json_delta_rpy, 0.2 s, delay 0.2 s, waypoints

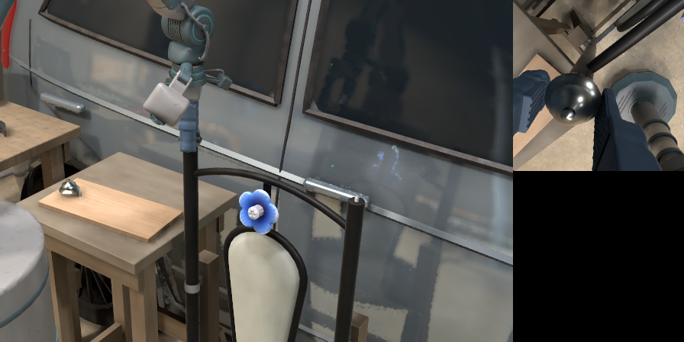R 480 -278 994, -1 1 -100, -99 -16 1, 46. Base. Camera -802 -616 1623, 88 14 -46, 17 -99 3

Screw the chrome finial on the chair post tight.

{"arm": {"position": {"x": 1.0, "y": -0.8, "z": -0.4}, "rotation": {"roll": -0.4, "pitch": 0.0, "yaw": 0.0}, "grip": 0.07}, "base": {"forward": 0.3, "left": -0.9, "turn_left": 0.0}}
